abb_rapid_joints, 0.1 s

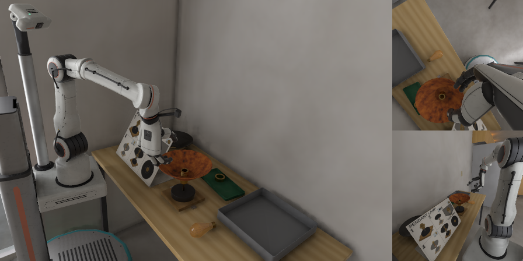R joints 59 -3 103 -11 97 58, 405 -322 335, 71 41 -57, -49 -29 -82, 63, tips 21 24 177, 34 108 178, 9 109 178, -14 57 94, -31 55 84. Torso joints 458. Camera -58 -1252 905, 48 77 -42, 86 -50 8
MoveAbsJ [59.5,-3.4,102.7,-11.1,97.1,58.1], vmax, fine, tool0;
g_MoveTo 62.9;
Set_thumb [20.9,24.3,176.5];
Set_index [34.2,108.2,178.2];
Set_middle [8.6,108.7,177.9];
Set_ring [-13.9,57.3,93.6];
Set_little [-30.6,55.5,84.5];
Set_torso [457.6];

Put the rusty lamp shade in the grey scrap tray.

MoveAbsJ [66.9,-8.9,112.9,-3.2,92.3,57.1], vmax, fine, tool0;
g_MoveTo 62.8;
Set_thumb [20.9,24.8,176.5];
Set_index [34.2,107.9,178.2];
Set_middle [8.6,107.9,177.9];
Set_ring [-14.0,57.4,93.3];
Set_little [-30.4,55.4,84.4];
